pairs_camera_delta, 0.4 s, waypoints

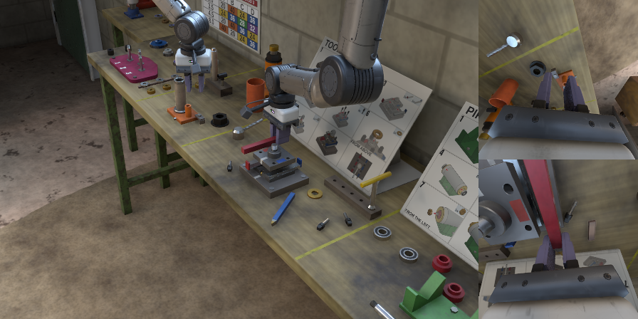R 111 -62 1447, 0 84 55, -51 -47 72, 16. L -126 -212 1517, 1 83 55, -100 -2 5, 24. Base. Camera 818, -1 -84 -55

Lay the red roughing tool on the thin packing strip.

R: position x=+0 y=+2 z=+0 rotation rx=-0.1 ry=-0.2 rz=+0.2 grip=-15 | L: position x=+0 y=+0 z=+0 | base forward=+0 left=+0 turn_left=+0.0
